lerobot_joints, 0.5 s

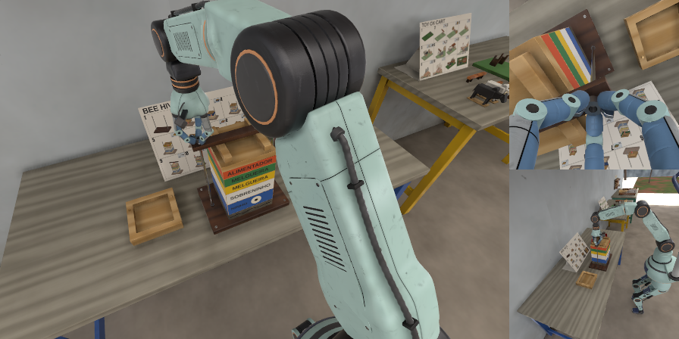R joints -2 27 72 0 73 -24, 559 20 1088, 0 1 -100, 90 44 0, 12, tips 0 -14 146, 11 6 146, -13 8 147. Torso joints 272. Base. Camera 40 168 1521, 57 -37 -74, -54 -84 0
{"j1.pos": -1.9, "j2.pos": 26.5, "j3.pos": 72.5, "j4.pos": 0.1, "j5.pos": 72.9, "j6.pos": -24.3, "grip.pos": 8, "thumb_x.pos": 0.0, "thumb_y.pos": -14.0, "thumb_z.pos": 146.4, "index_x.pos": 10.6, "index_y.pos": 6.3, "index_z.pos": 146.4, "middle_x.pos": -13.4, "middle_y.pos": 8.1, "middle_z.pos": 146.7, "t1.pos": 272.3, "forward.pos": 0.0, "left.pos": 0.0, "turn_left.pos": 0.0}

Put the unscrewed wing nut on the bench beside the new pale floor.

{"j1.pos": -1.7, "j2.pos": 26.6, "j3.pos": 72.0, "j4.pos": 0.1, "j5.pos": 73.4, "j6.pos": -76.0, "grip.pos": 0, "thumb_x.pos": 0.0, "thumb_y.pos": -1.0, "thumb_z.pos": 139.4, "index_x.pos": -5.4, "index_y.pos": -3.4, "index_z.pos": 136.5, "middle_x.pos": 3.5, "middle_y.pos": -1.7, "middle_z.pos": 136.8, "t1.pos": 272.4, "forward.pos": 0.1, "left.pos": 0.0, "turn_left.pos": 0.0}
